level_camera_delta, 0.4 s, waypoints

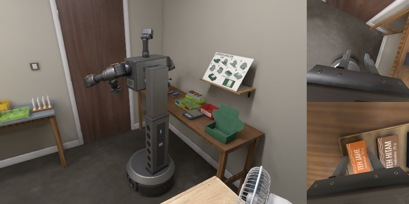R 189 901 2427, 18 97 16, 67 0 -74, 61. L -420 779 1931, 2 90 44, 81 -28 52, 40. Base. Camera 928, 0 41 91, 100 1 0

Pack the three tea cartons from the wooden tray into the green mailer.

R500501500500500500494 L500500500 B500500500
